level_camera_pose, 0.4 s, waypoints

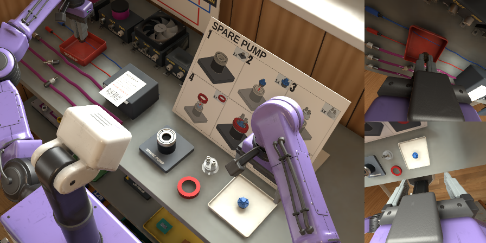R 178 861 503, 0 100 0, 72 0 -70, 94. L -299 996 1104, 0 100 0, 89 0 -46, 11. Base. Camera 1076, 1 79 61, 100 -2 0
R545715376500600500572500430094 L425749526500600500589500454011 B500500500

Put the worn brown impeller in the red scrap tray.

L425751526500600500589500454000
